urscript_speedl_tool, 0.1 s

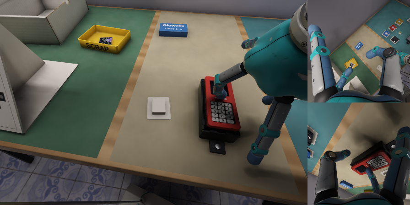R 149 184 158, 5 96 29, -98 0 17, 56, tips 0 -35 123, 96 0 109, 0 35 123, -96 0 108. L -24 -170 312, 41 76 50, 91 -32 -26, 45, tips 0 29 111, 95 0 110, 0 -29 111, -96 0 109. Base. Head 24 52. Camera 237, 0 79 62, 100 0 0

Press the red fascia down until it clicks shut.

speedl(in_tool([0.006, -0.001, 0.027, 0.00, 0.00, 0.00]), a=5) # right
rq_move(142) # right
set_thumb([0.000, 0.000, 0.000]) # right
set_index([0.000, 0.000, 0.000]) # right
set_middle([0.000, 0.000, 0.000]) # right
set_ring([0.000, 0.000, 0.000]) # right
speedl(in_tool([0.000, 0.000, 0.000, 0.00, 0.00, 0.00]), a=5) # left
rq_move(164) # left
set_thumb([0.000, 0.000, 0.000]) # left
set_index([0.000, 0.000, 0.000]) # left
set_middle([0.000, 0.000, 0.000]) # left
set_ring([0.000, 0.000, 0.000]) # left
set_base([0.000, 0.000, 0.00])
set_head([0.00, 0.00])
